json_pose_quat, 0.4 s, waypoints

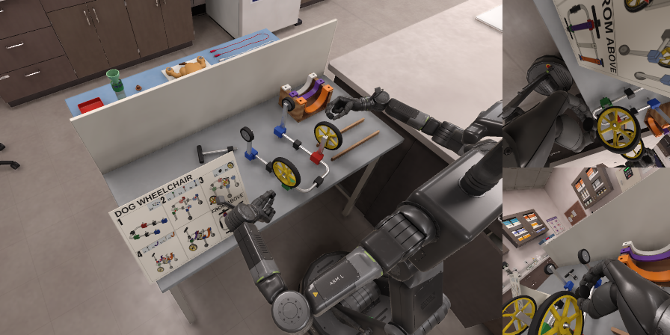R 571 -140 204, -11 94 -32, 98 15 10, 19, tips 14 28 124, 23 63 126, 6 62 125, -10 43 56, -22 42 51. L 395 325 187, 31 -95 -8, 10 -5 99, 21, tips 15 -28 124, 23 -64 125, 7 -65 125, -10 -43 56, -22 -42 51. Base. Camera -42 749 1179, 47 -36 -81, -57 -82 3
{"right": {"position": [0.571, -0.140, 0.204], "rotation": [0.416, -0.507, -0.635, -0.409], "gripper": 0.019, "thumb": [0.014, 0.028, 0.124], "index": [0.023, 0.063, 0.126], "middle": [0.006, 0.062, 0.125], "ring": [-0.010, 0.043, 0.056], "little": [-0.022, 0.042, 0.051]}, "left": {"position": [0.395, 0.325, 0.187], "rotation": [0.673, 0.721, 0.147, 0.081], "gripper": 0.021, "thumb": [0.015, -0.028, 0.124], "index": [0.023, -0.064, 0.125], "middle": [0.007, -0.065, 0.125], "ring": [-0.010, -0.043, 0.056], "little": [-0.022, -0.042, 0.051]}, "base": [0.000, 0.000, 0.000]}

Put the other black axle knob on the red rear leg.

{"right": {"position": [0.556, -0.136, 0.189], "rotation": [0.454, -0.464, -0.612, -0.452], "gripper": 0.004, "thumb": [0.017, 0.043, 0.121], "index": [0.022, 0.052, 0.122], "middle": [0.006, 0.058, 0.123], "ring": [-0.010, 0.042, 0.057], "little": [-0.021, 0.041, 0.052]}, "left": {"position": [0.401, 0.290, 0.177], "rotation": [0.700, 0.675, 0.230, -0.032], "gripper": 0.006, "thumb": [0.016, -0.039, 0.121], "index": [0.023, -0.059, 0.124], "middle": [0.006, -0.058, 0.123], "little": [-0.021, -0.042, 0.051]}}
